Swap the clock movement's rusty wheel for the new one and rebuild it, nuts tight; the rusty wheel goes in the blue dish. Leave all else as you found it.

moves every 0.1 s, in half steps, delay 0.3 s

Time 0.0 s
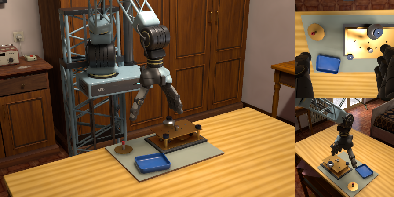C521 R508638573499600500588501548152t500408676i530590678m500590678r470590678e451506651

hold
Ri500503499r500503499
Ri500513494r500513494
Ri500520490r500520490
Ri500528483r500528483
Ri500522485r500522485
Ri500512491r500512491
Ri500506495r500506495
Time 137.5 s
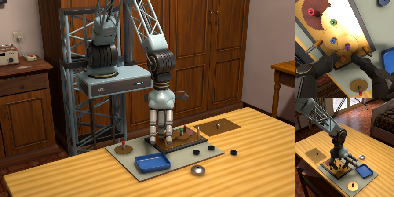C521 R514662581500600499496499400029t500472676i530625657m500525678r470622659e469511648

R500500500500498500500t500505500m500495500
R500500500500496500500t500506500m500495500
R500500500500496500500t500506500m500495500
R500500500500496500500t500506500m500495500
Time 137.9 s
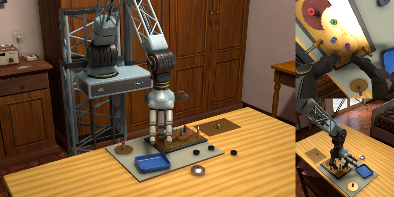C521 R514662581500600499497499400025t500475676i530625657m500522678r470622660e469511648

Rt500505500m500495500
R500502500500496500500t500502499m500497499
Rt500504498i500497502m500493497r500502498
Rt500507497i500493506m500488495r500498502
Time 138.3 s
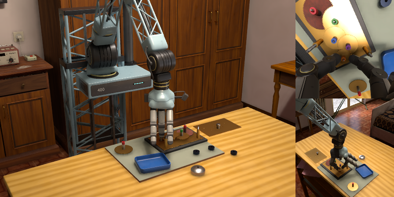C521 R514662581500600499500499400017t500479676i530625657m500520679r470621660e468511648

Rt500508497i500493506m500487495r500494505
Ri500492506r500492506
Ri500492506r500491506
Ri500492506r500493505
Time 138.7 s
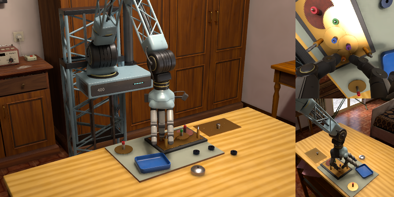C521 R514662581500600499501499400017t500479676i530620660m500519679r470620662e468511648

R500492500i500492505r500492505
R500478500i500492505r500492505
R500464500i500492505
R500456500i500492505r500495503
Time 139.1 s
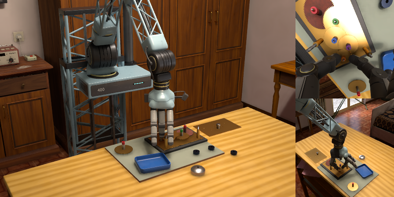C521 R514662581500600499501499400017t500479676i530610668m500519679r470609669e468510648

R500454498i500492504r500496502
R500454498
R506458487
R521462463i500497501r500498501
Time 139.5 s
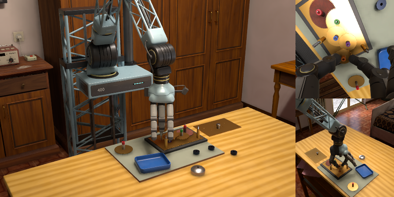C521 R514655581500600499501499400017t500479676i530601673m500519679r470602673e466508651

R536472435
R547484417
R551500407
R553516406
